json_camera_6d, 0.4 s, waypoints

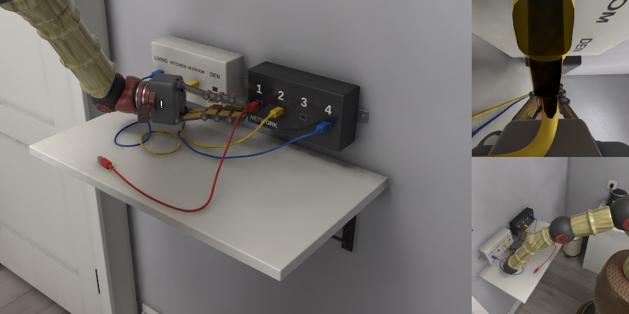R 5 -95 1175, 95 14 -27, 0 -89 -46, 11. Camera 582, 0 -88 -48
{"arm": {"position": [0.005, -0.095, 1.175], "rotation": [0.299, -0.444, 0.845, -0.002, -0.886, -0.465], "gripper": 0.011}}

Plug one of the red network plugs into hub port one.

{"arm": {"position": [0.013, -0.099, 1.181], "rotation": [0.302, -0.445, 0.843, 0.003, -0.884, -0.468], "gripper": 0.000}}
